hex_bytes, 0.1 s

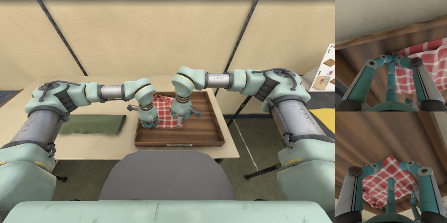R 62 468 334, 0 100 0, -95 0 -32, 44, tips 0 -30 147, 26 15 147, -26 15 147. L -91 509 332, 0 100 0, -31 0 95, 2, tips 0 11 146, 5 -3 148, -10 -5 147. Base. Head 0 50. Camera 531, 0 77 64, 100 0 0

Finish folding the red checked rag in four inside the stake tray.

80180280E800800800B08800800800800800800800800800800800800800800800FBE800800800800800800800800800800800800800800
